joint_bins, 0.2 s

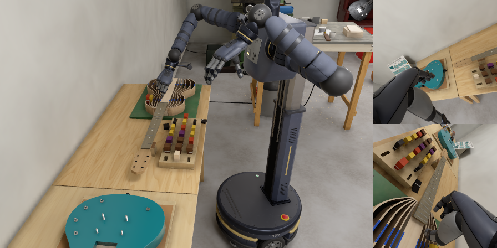R joints 104 58 -137 108 71 -15 -10, 523 -253 124, 28 -14 -95, 43 90 -1, 28, tips 15 17 124, 15 76 125, 7 44 74, -10 40 66, -21 39 59. L joints 96 88 -55 123 92 -94 34, 400 382 463, 0 0 -100, -100 0 0, 96, tips 15 12 123, 21 -106 124, 4 -106 125, -13 -107 122, -28 -104 102. Torso joints 794. Base. Camera 739 1315 877, -18 -84 -52, -97 23 -3

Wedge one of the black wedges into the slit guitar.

108 134 157 141 85 106 160 74 128 128 128 128 128 128 128 128 128 128 128 128 128 128 128 129 126 129 125 128 126 127 255 128 128 128 128 128 128 128 128 128 128 128 128 128 128 128 125 128 128 128
